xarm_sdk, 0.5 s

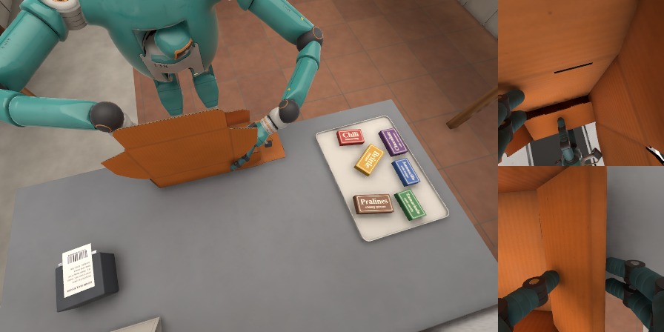R 449 -123 54, 1 16 -99, -1 -99 -16, 44, tips 0 -30 145, 12 31 146, -12 31 146. L 499 114 45, 16 -87 -46, 95 0 32, 112, tips 0 65 146, 12 -64 147, -12 -64 147. Base. Camera 862 90 753, -39 9 -92, 26 96 -1
right.set_servo_cartesian([448.6, -122.6, 54.4, -170.9, -0.6, -0.8])
right.set_gripper_position(294)
right.move_thumb(0.0, -30.1, 144.8)
right.move_index(11.5, 30.6, 146.0)
right.move_middle(-11.5, 30.7, 146.0)
left.set_servo_cartesian([498.7, 113.6, 45.4, 145.4, 55.7, 60.5])
left.set_gripper_position(753)
left.move_thumb(0.0, 65.1, 145.6)
left.move_index(11.5, -64.0, 146.7)
left.move_middle(-11.5, -63.6, 146.5)
base.move(0.0, 0.0, 0.0)

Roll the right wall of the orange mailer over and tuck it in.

right.set_servo_cartesian([448.4, -128.0, 34.7, -181.4, -0.4, -0.6])
right.set_gripper_position(207)
right.move_thumb(0.0, -23.5, 144.7)
right.move_index(11.5, 23.0, 145.5)
right.move_middle(-11.5, 23.6, 146.0)
left.set_servo_cartesian([496.4, 114.0, 35.8, 145.7, 55.7, 60.8])
left.set_gripper_position(748)
left.move_thumb(0.0, 63.0, 146.3)
left.move_index(11.5, -66.7, 145.9)
left.move_middle(-11.5, -64.0, 146.4)
base.move(0.1, -0.2, 0.0)
